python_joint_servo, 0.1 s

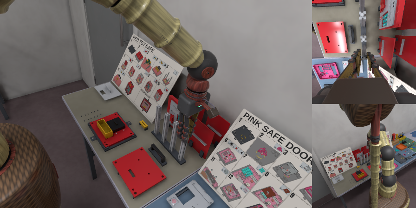R joints 21 21 32 76 0 50 -112, 623 -229 959, 0 0 -100, 100 0 0, 20. Torso joints 234. Base. Camera 207 -564 1514, 48 60 -63, 81 -58 7
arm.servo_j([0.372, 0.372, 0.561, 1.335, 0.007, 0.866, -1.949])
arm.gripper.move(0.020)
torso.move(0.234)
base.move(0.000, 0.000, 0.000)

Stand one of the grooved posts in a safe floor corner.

arm.gripper.move(0.000)
